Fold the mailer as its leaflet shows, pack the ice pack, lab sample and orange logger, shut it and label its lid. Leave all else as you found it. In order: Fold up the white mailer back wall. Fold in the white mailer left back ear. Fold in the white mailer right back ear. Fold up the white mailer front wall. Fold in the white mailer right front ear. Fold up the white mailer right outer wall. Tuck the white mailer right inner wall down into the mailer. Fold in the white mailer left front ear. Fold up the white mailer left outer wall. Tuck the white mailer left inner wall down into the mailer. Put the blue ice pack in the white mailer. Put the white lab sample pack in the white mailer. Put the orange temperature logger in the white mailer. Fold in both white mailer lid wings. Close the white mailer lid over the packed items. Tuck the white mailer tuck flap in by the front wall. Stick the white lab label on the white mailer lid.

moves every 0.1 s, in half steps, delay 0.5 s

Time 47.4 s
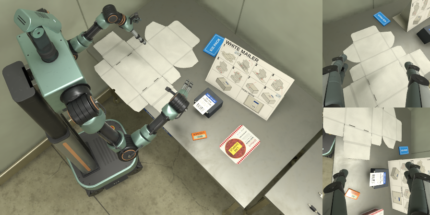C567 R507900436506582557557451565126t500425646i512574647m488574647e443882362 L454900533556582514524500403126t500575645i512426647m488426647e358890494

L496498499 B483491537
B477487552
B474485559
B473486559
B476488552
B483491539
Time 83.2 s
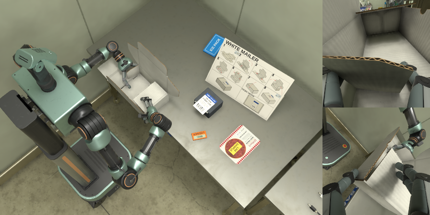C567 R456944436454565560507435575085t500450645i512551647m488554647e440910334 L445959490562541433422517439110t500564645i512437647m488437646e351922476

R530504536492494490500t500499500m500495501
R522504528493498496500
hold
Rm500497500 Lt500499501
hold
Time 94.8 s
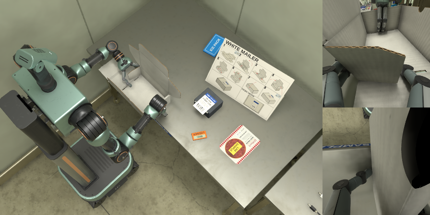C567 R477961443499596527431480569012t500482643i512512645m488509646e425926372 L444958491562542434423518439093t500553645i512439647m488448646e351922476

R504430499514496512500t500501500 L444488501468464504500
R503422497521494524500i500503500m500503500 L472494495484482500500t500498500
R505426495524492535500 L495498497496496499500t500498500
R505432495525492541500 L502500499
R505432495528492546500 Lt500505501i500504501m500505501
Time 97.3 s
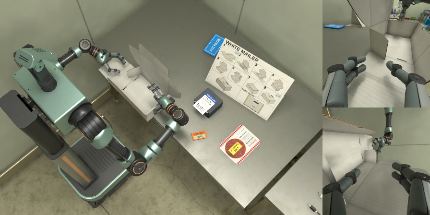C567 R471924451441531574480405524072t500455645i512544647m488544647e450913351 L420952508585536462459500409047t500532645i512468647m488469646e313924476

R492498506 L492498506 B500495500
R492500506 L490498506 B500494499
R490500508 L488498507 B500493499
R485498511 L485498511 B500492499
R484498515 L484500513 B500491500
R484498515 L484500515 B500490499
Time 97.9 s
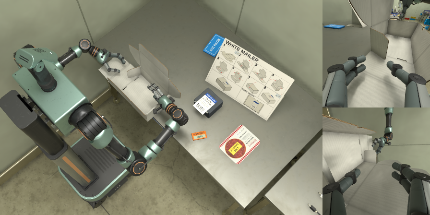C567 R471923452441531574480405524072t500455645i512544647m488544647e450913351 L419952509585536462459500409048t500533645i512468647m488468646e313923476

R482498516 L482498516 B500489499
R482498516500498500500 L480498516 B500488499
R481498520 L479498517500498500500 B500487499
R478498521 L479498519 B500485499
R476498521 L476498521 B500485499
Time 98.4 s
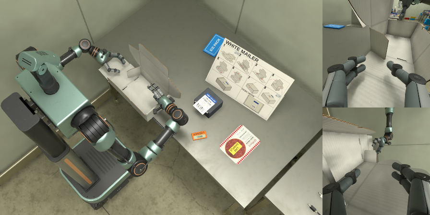C567 R471924452441531575480405524072t500455645i512544647m488544647e451915351 L419952508585536461459500409048t500533645i512468647m488468646e313922476

R479498519 L476498521 B500485499
R476498523 L474500522 B500484499
R473498524 L473500524 B500483499
R476498523 L474498522 B500483499
R478498523 L476498521 B500484499
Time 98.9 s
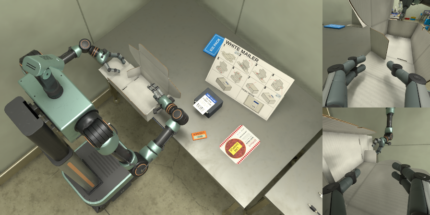C567 R471924452441531574480405524072t500455645i512544647m488544647e451919352 L419952508585536462459500409048t500533645i512468647m488468646e313920475

R475498525500498500500 L474498522 B500483498
R473498524 L473498524500498500500 B500483498
R476498523 L474498522 B500484499
R476498523 L474498520 B500484499
R476498523 L474498522 B500484499
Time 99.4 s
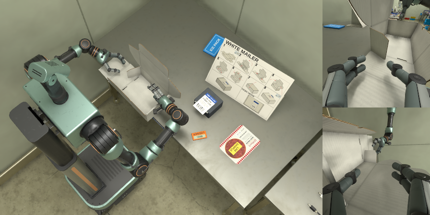C567 R471924451441531574480405524072t500455645i512544647m488544647e451922352 L419952508585536461459500409048t500533645i512468647m488468646e315916474

R476498521 L476498521 B500484499
R479498519 L479498519 B500485499
R479500519 L479498517 B500486499
R481498518 L481498518 B500488499
R482498516500498500500 L482498516 B500488499
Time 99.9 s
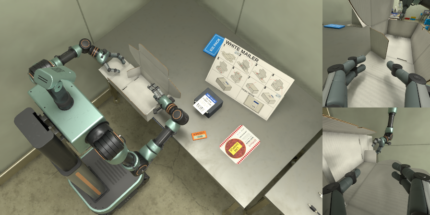C567 R471924451441531574480405524072t500455645i512544647m488544647e451924354 L419952508585536462459500409048t500533645i512468647m488468646e318912473

R484498515 L482498514 B500489499
R484498513 L484498513 B500490499
R487498511 L487498511502498500500 B500491499
R487498509 L487498509 B500492500
R490498508 L488498507 B500493500
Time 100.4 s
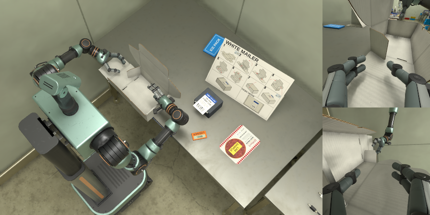C567 R471924451441531574480405524072t500455645i512544647m488544647e450925355 L420952508585536461459500409048t500533645i512468647m488468646e322909471

R492498506 L490498506 B500494499
R495498503 L495498503 B500496499
R496498501 L498498501 B500498500
hold
hold
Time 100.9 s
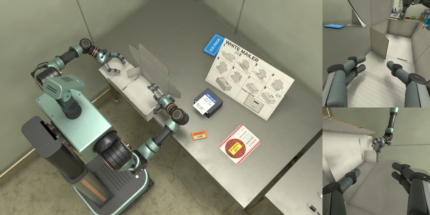C567 R471923451440531574480405524072t500455645i512544647m488544647e449925356 L419952508585536462459500409048t500533645i512468647m488468646e324907469

hold
hold
R503514497 L465498475497508495500
R503526497 L428498451494518490500
R500526498 L414500441492520490500
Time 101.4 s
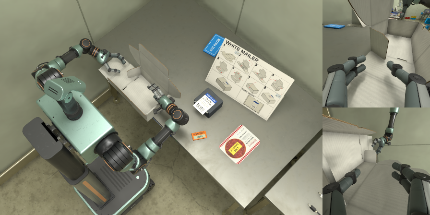C567 R471923451441531574480405524072t500455645i512544647m488544647e449925356 L420952508585536462459500409048t500533645i512468647m488468646e326907469

R498518500 L418500438492520490500
R495520503500500502500 L428500435494518490500
R492522506t500496500 L439500437494516490500
R492520506t500493500 L455502441494512490500
Rt500490500 L476502449498508493500
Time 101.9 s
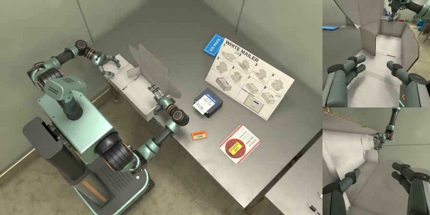C567 R471927451440531574480405524072t500455645i512544647m488544647e449925355 L409952502583531454452500412048t500533645i512468647m488468646e320904468

Rt500488500 L496502450499502496500
Rt500487500 L511502447
Rt500486500 L519502447500496500500
Rt500485499 L524502454502496499500
Rt500485499 L532500494500500498500
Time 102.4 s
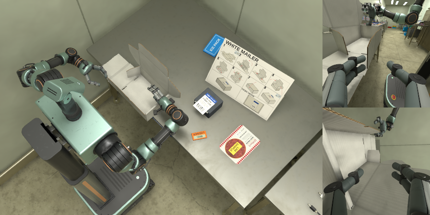C567 R471928452441533574479406525065t500462645i512544647m488544647e448925356 L393953485579521442440500420048t500533645i512468647m488468646e310898464

Rt500485499 L541498533500506500500
Rt500485498 L550498548500510502500
Rt500485498 L557498543500512502500
L565498531500512500500
Rt500486498 L571498514500512500500i500498500
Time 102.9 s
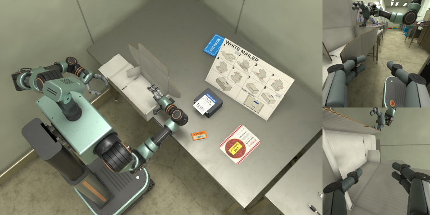C567 R471928452441533574478406525068t500459646i512544647m488544647e448925357 L396953472580520443442502419048t500533645i512468647m488468646e305897457

Rt500486498 L569500495501512502500
L564500477501512502500i500495501
Rt500485498 L553498460
L542498449500502500500i500496501
L524500444
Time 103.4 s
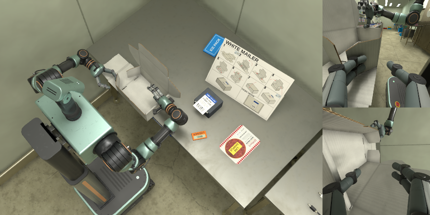C567 R470928452441534574478406526071t500456645i512544647m488544647e448925357 L410953481574520436434502425047t500533645i512471646m488468646e321909461

L509500440
L495500447
L490500458i500501500
Rt500485499 L493500471
L498500491i500502500
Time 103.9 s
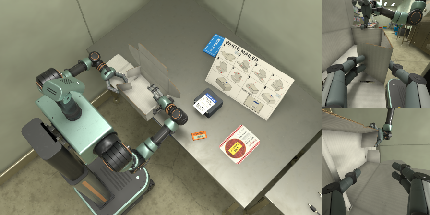C567 R470928452441534574478406526071t500456645i512544647m488544647e448925357 L424953472569520431429502430050t500534646i512466647m488468646e334917457

L507500531m500502501
L512498567
Rt500486498 L495498577i500502499m500501500
L469500573500496500500
L447502555500492500500
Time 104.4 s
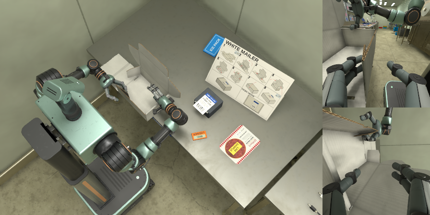C567 R470928452441533574478406525072t500455645i512544647m488544647e448925357 L422953461569521431429502429050t500533646i512466647m488467646e328917448

L435502531498492500500
Rt500487498 L428506501495490497500
L425512477491490494500
R496522499 L428520468490488491500
R496520501 L433530473490488491500
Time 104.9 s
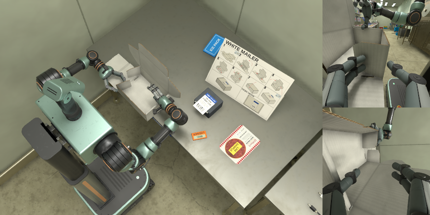C567 R470928452441533574478406526073t500454646i512544647m488544647e448925357 L419953477571520432430502428048t500533646i512468646m488468647e331915458

R496518501 L454550486492488492500
R495518503 L479566503494490492500
Rt500489498 L494568515497494495500
L500562523497496497500
L515540532499496498500
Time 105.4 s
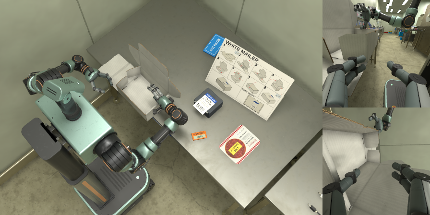C567 R470928452441534574478406526073t500454646i512544647m488544647e448925357 L399956475578513439438500422048t500533646i512468646m488468647e316907457

Rt500491499 L528520538
L524508529
Rt500492499 L513504514
L503502505
Rt500492499
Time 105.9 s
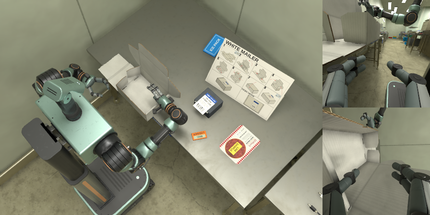C567 R470928453441534574478406526074t500453645i512544647m488544647e447925358 L394972478583504444444500417048t500533646i512468646m488468647e326914456

Rt500493500
hold
R496518501
hold
Rt500493499 L502500500
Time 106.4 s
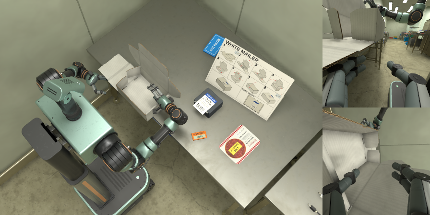C567 R470928453441534574478406526074t500453645i512544647m488544647e447925358 L398974483583505445445501417048t500533646i512468646m488468647e335916460

hold
Rt500494499
L502500500
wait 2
Rt500493500 L485492478
L471482460500502502500
L473458468501504502500
L490434489503506505500
L508424508506510510500
L525426525510514511500
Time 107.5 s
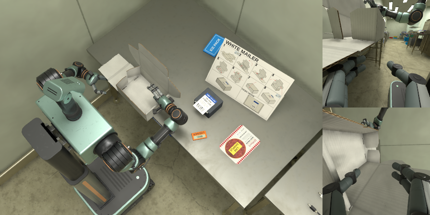C567 R470928453441534574478406526072t500455645i512544647m488544647e447925358 L398974483583505445445501417048t500533646i512468646m488468647e335916461

L550446548510514511500
L570470567508512510500
R495516503504500507500 L577488564504508507500
L579492557503506505500
L572496541
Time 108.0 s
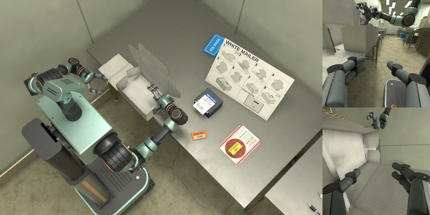C567 R470928453441534574478406526072t500455646i512544647m488544647e447925358 L395959478579512440439500421048t500533646i512468646m488468647e317908457

Rt500494499 L567496527500500502500
L565498514
L562498501498498501500
L550498473
L535500451500496502500
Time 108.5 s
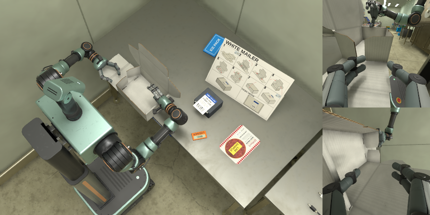C567 R470928453442534574478406526072t500455646i512544647m488544647e447925358 L413953493572521434432500426048t500533646i512468646m488468647e332911468

L534500445500494500500
L543500451500492500500
Rt500493500 L554500466500492500500i500500501
L559500478500492500500
L555500487500492500500
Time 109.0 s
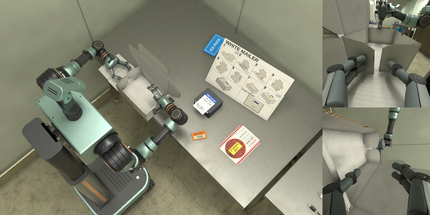C567 R470928453442534574478406526071t500456645i512544647m488544647e447925358 L429952492572521434433498426048t500533645i512468646m488468647e346915469

L545500495500492500500
L529500499i500499500
L514500501
Rt500493499
L498500501i500498500
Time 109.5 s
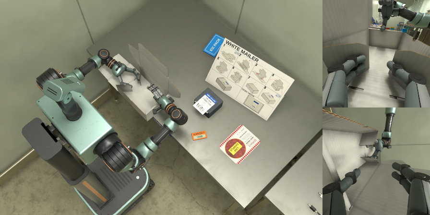C567 R470928453442534574478406526072t500455646i512544647m488544647e447925358 L442953482577521439438498421048t500533645i512468647m488468647e347920459

L478500513
L456500528
L440502543
L435502548i500498500
Rt500492500 L428500542
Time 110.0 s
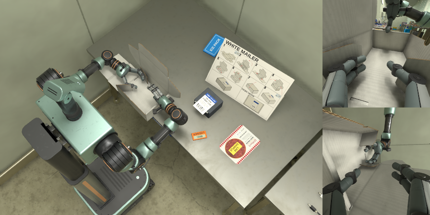C567 R470928453442534574478406526072t500455645i512544647m488544647e447925358 L447953482578521442441498420047t500533645i512469647m488468647e352921457

L423500528500502500500i500500499
L414502507500504498500i500501500
L411502486501506496500
L415504470501508496500
Rt500493499 L421506460499506496500
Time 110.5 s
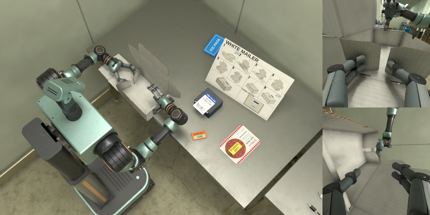C567 R470928453442534574478406526072t500455645i512544647m488544647e447925358 L434953491578521442441498420048t500533645i512467647m488468647e345917463

L433508448496502493500
L441512440494498492500
Rt500493499 L449520442492496492500
L457530450492494490500
L470550472494492490500
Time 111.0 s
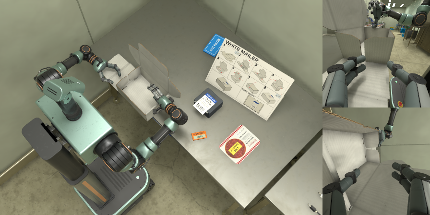C567 R470928453442534574478406526073t500454646i512544647m488544647e447925358 L410953489576520438437500422048t500533645i512468647m488468647e328911465

L482566498496492493500
L494568517495494495500
L501558527497496497500
Rt500494500 L516538535498496500500
L527520540
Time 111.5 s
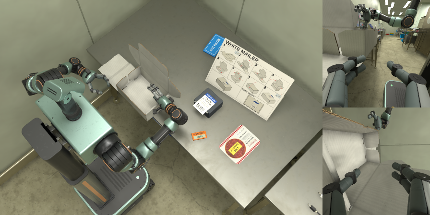C567 R470928453442534574478406526072t500455645i512544647m488544647e447925358 L395959475580510440440500420048t500533645i512468647m488468647e315907456

L522508528
L511502513
hold
hold
hold
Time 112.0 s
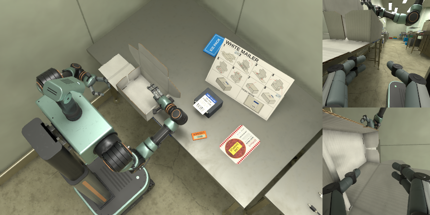C567 R470928453442534574478406526072t500455645i512544647m488544647e447925358 L396973481583504445445500417048t500533645i512468647m488468647e331915458

L508488510
Rt500493499 L514472518
L511454515501500496500
L502442507503500495500
L504436501510504492500
L511436497517508488500
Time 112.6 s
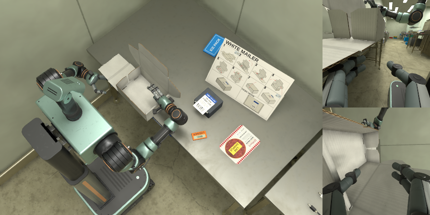C567 R470928453442534574478406526072t500455646i512544647m488544647e447925358 L398974484583505445445500417048t500533645i512468647m488468647e336916461

L523444491525508483500
L531450485532510481500
L533462483534510480500
L535474482534508478500
L540484481533508475500i500499500
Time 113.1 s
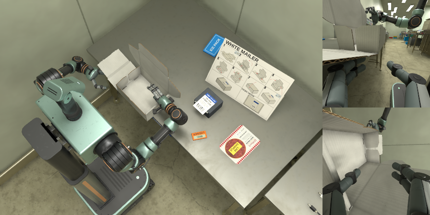C567 R470928453442534574478406526072t500455645i512544647m488544647e447925358 L400961486582505444443505418048t500533645i512468647m488468647e327912460

Rt500493500 L543490478533508475500
L537492483533508475500i500498500
L530492489532508477500
L519490497534508478500
L510488500534506478500
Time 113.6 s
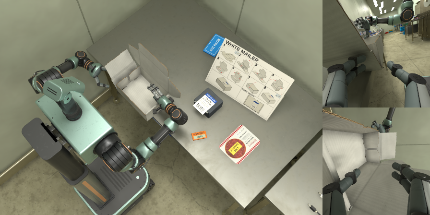C567 R470928453442534574478406526072t500455645i512544647m488544647e447925358 L407950482578507438441537429047t500533645i512469647m488468647e322910460

L506484501533506475500i500497501
L506480501531506475500
L506478501533506475500i500495502
L506478501533506475500
L506478501532508477500
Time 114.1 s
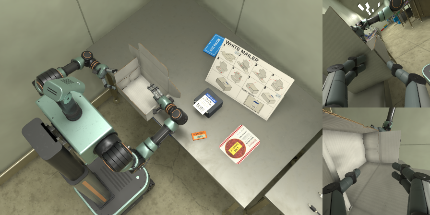C567 R470928453442534574478406526072t500455646i512544647m488544647e447925358 L416948479576509435449570450047t500533645i512469646m488468647e326912459

L509478504532510477500
L516478508533510482500
L526478513536512486500
Rt500494499 L536478519538510495500
L542482523536508505500i500498500
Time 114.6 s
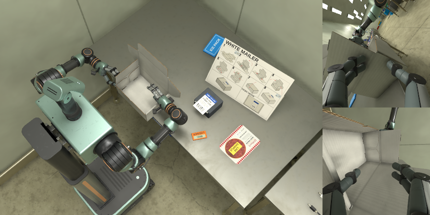C567 R470928453442534574478406526072t500455646i512544647m488544647e447925358 L417943479575511434466591477048t500533645i512468647m488468647e324911461

L544488521531508518500
R496516501 L543492517526508529500i500499500
L540494512522508536500i500501500
L533496506522506536500
Rt500492499 L526500502527502532500i500502500
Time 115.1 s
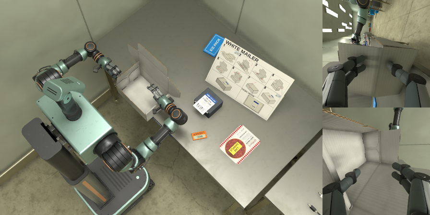C567 R470928453442534574478406526072t500455646i512544647m488544647e447925358 L422937482570522432481597512049t500533645i512467647m488468647e327910465

L517504496533500525500
L514508493538500520500
L510514492537500516500
Rt500492500 L510518492540498514500
L508522492540496512500
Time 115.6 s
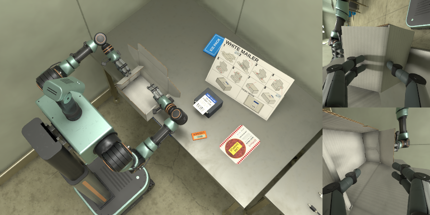C567 R470928453442534574478406526071t500456645i512544647m488544647e447925358 L432935487555554436461584537049t500533645i512466647m488468646e342912470

Rt500491500 L510526494540496512500i500503499
L510532494540494514500
L510540494539492516500i500503500
L511548497536492519500
L510556494529492524500i500503500
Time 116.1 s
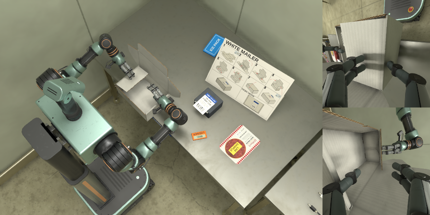C567 R470928453441534574478406526071t500456645i512544647m488544647e447925358 L435938486544580460449559562049t500533645i512466647m488468646e350917465

L510560494520494526500
L505542495510496517500
Lt500498500
Rt500492499 Lt500497500
Lt500496499
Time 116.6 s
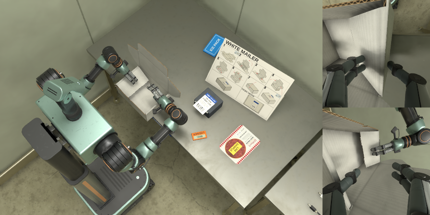C567 R470928453442534574478406526072t500455646i512544647m488544647e447925358 L437947485534594494439527575049t500534645i512467646m488468646e362926442

hold
L498508501500500502500t500496499
L493512502t500495500i500503501
L493512502498500500500
Rt500492498 L495508505497500497500
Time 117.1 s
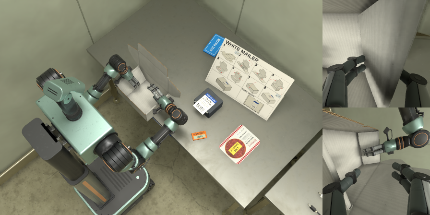C567 R470928453441533574478406526072t500455646i512544647m488544647e447925358 L438955484523597504434512574050t500535646i512468646m488468646e372926430

L494504507497500497500
L494502507497502497500
L494502509497502497500t500501500i500502499
Rt500490499 L494500509497502495500t500502500
Rt500490500 L494500509495502495500
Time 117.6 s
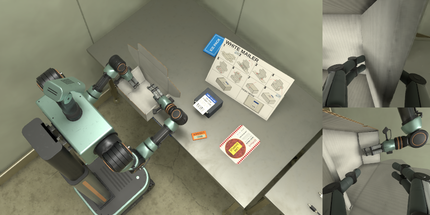C567 R470928453441533574478406526072t500455646i512544647m488544647e447925358 L437957485522597504434512574047t500532645i512468647m488468646e370926431

L494498509t500502500
Rt500490500 L494498507497500497500i500504499
L494500507495500495500
L494500509495502495500
L492500508497502497500i500504499
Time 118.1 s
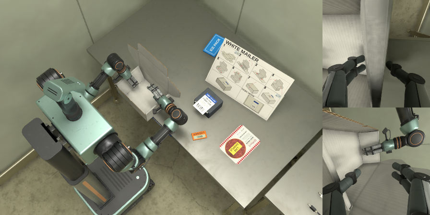C567 R470928453441533574479406525071t500456645i512544647m488544647e447925358 L436957486525597500435517575047t500531645i512467647m488468646e366926435

L494500509497500497500
L494502507495500497500i500504499
hold
L497500503i500505499
Li500506499
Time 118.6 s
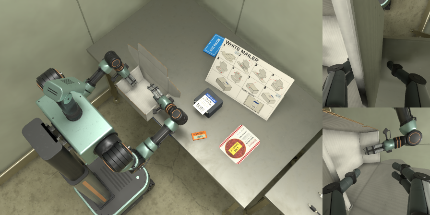C567 R470928453441533574478406525072t500455646i512544647m488544647e447925358 L434957488529596496437522574048t500533645i512467647m488468647e360926441

hold
Lm500502500
Li500507499
hold
hold
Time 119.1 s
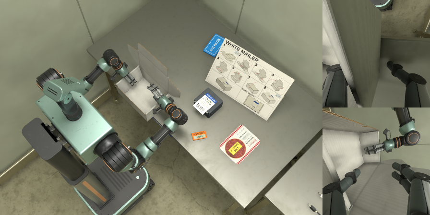C567 R470928453441533574479406525072t500455646i512544647m488544647e447925358 L434957489531595494437526574049t500533645i512466647m488467647e357925444

Li500508499m500503500
hold
Rt500492499
Li500508498m500503499
hold
Li500509498
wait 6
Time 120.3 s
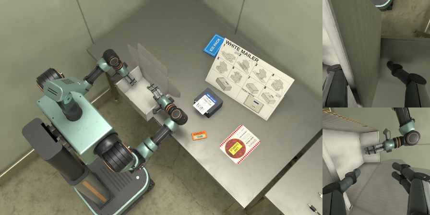C567 R470928453441533574479406525072t500455646i512544647m488544647e447925358 L434957489531595493437526574048t500533645i512468646m488468646e357925444

Rt500491499
hold
hold
Li500509499
hold
hold
Lm500502500
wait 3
Li500508498
hold
hold
L498500501503500503500t500498500i500506499m500501500
L498500501507500506500t500497500i500504500m500503500
L500500502507498506500t500490498i500509499m500508499
L500502500507498506500t500483495i500515497m500514497
L500502502506498508500t500483494i500517496m500515496
L497504503506498508500t500506502i500502500m500501500
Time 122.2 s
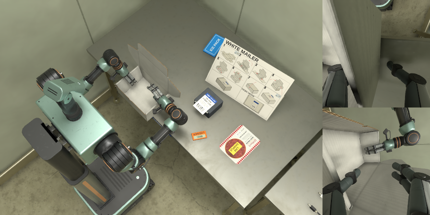C567 R470928453441533574479406525072t500455645i512544647m488544647e447925358 L434957489531595493437526574047t500533645i512469647m488469647e357925444

L495504503506498508500
L495504503506498508500m500498501
hold
Li500503500
Li500504500m500502500
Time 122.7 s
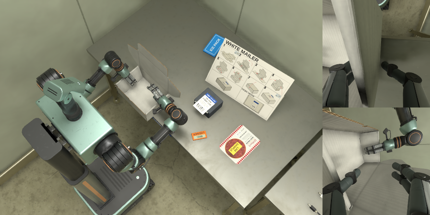C567 R470928453441533574479406525072t500455646i512544647m488544647e447925358 L434957488527596499436519574027t500517641i512472646m488473646e362926440

Li500505499m500503500
Lt500496500i500502499m500501500
L497502505500500500500t500495500i500501500
L494500509499502498500t500495500i500501500
Rt500490499 L491500510497502497500t500495500i500501500
L491500512497500497500t500495500i500501499m500501499
L491500512497500497500t500495500i500502499m500502499
